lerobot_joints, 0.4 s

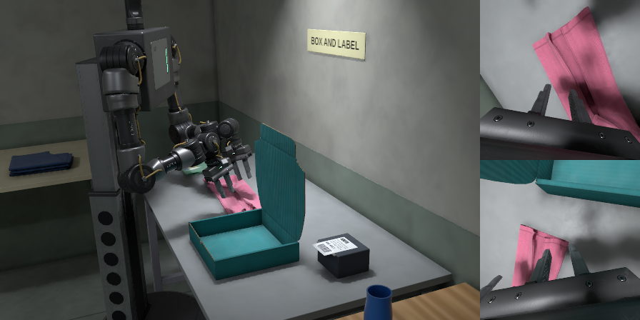R joints 3 14 -46 114 -6 -92 93, 369 -87 102, 31 4 -95, -59 -78 -22, 34. L joints 5 6 -45 108 34 -91 -97, 417 76 107, 28 -11 -95, -91 29 -30, 35. Torso joints 933. Base. Camera 647 -1800 781, -12 94 -30, 99 12 -4
{"right_j1.pos": 2.8, "right_j2.pos": 14.2, "right_j3.pos": -46.3, "right_j4.pos": 114.5, "right_j5.pos": -6.1, "right_j6.pos": -92.0, "right_j7.pos": 93.1, "right_grip.pos": 31, "left_j1.pos": 4.9, "left_j2.pos": 6.0, "left_j3.pos": -44.6, "left_j4.pos": 107.8, "left_j5.pos": 34.1, "left_j6.pos": -91.1, "left_j7.pos": -96.6, "left_grip.pos": 32, "t1.pos": 932.7, "forward.pos": 0.0, "left.pos": 0.0, "turn_left.pos": 0.0}

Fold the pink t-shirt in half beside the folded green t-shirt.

{"right_j1.pos": -1.0, "right_j2.pos": 11.0, "right_j3.pos": -39.3, "right_j4.pos": 113.8, "right_j5.pos": -10.2, "right_j6.pos": -89.4, "right_j7.pos": 77.9, "right_grip.pos": 31, "left_j1.pos": 6.6, "left_j2.pos": 1.6, "left_j3.pos": -41.1, "left_j4.pos": 101.7, "left_j5.pos": 28.2, "left_j6.pos": -91.5, "left_j7.pos": -105.3, "left_grip.pos": 32, "t1.pos": 932.7, "forward.pos": 0.0, "left.pos": 0.0, "turn_left.pos": 0.0}
